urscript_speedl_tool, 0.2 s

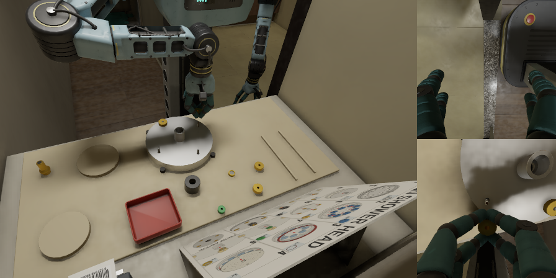R 6 476 567, 0 100 0, -99 0 -12, 0, tips 19 -6 131, 19 7 131, -19 8 130, -19 -5 130. L 274 780 1021, 0 100 0, -91 0 -41, 112, tips 19 66 131, 19 -66 131, -19 -66 131, -19 66 131. Base. Camera 1358, 6 73 68, 100 -8 0

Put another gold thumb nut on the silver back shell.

speedl(in_tool([0.075, -0.001, 0.013, -0.06, 0.00, 0.25]), a=5) # right
rq_move(255) # right
set_thumb([0.000, 0.000, 0.000]) # right
set_index([0.000, 0.000, 0.000]) # right
set_middle([0.000, 0.000, 0.000]) # right
set_ring([0.000, 0.000, 0.000]) # right
speedl(in_tool([0.000, 0.000, 0.000, 0.00, 0.00, 0.00]), a=5) # left
rq_move(0) # left
set_thumb([0.000, 0.000, 0.000]) # left
set_index([0.000, 0.000, 0.000]) # left
set_middle([0.000, 0.000, 0.000]) # left
set_ring([0.000, 0.000, 0.000]) # left
set_base([0.000, 0.000, 0.00])
